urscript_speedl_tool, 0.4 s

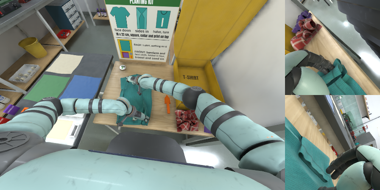R -92 598 468, -13 91 40, -86 -30 40, 25, tips 13 21 104, 18 58 105, 3 58 105. L -19 616 176, -3 100 1, -100 -4 8, 67, tips 13 0 105, 18 -80 106, 4 -80 105. Base. Head 7 55. Camera 1415, -1 86 51, 100 1 0

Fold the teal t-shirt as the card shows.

speedl(in_tool([-0.010, -0.030, -0.056, 0.08, 0.09, 0.07]), a=5) # right
rq_move(178) # right
set_thumb([0.000, 0.000, 0.000]) # right
set_index([0.000, 0.000, 0.000]) # right
set_middle([0.000, 0.000, 0.000]) # right
speedl(in_tool([-0.002, 0.010, -0.028, -0.18, 0.01, 0.00]), a=5) # left
rq_move(32) # left
set_thumb([0.000, 0.000, 0.000]) # left
set_index([0.000, 0.000, 0.000]) # left
set_middle([0.000, 0.002, 0.000]) # left
set_base([0.000, 0.000, 0.000])
set_head([0.00, 0.00])
